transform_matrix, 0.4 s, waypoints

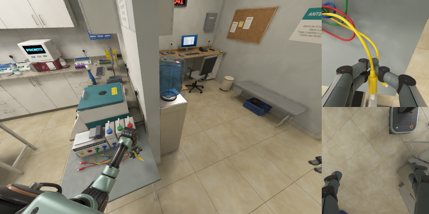R 395 -489 1301, 0 0 -100, 0 100 0, 126, tips 0 -75 146, 12 74 147, -12 74 147. L 441 284 910, -3 -2 -100, 70 -72 0, 0, tips 0 0 141, 12 -2 144, -12 -3 144. Base. Head 15 40. Camera 135 21 1655, 74 20 -64, 26 -97 0
right matrix: -1.000 0.000 -0.002 0.395 0.000 1.000 0.002 -0.489 0.002 0.002 -1.000 1.301; gripper: 0.126; thumb: 0.000 -0.075 0.146; index: 0.012 0.074 0.147; middle: -0.012 0.074 0.147
left matrix: 0.718 0.696 -0.027 0.441 0.695 -0.718 -0.024 0.284 -0.037 -0.002 -0.999 0.910; gripper: 0.000; thumb: 0.000 0.000 0.141; index: 0.012 -0.002 0.144; middle: -0.012 -0.003 0.144
base: 0.000 0.000 0.000
head: 0.263 0.697

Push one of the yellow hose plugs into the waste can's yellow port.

right matrix: -1.000 0.000 -0.001 0.395 0.000 1.000 0.001 -0.488 0.001 0.001 -1.000 1.301
left matrix: 0.997 0.056 -0.057 0.461 0.055 -0.998 -0.004 0.293 -0.058 0.001 -0.998 0.910; thumb: 0.000 -0.025 0.121; index: 0.012 0.020 0.129; middle: -0.012 0.021 0.129
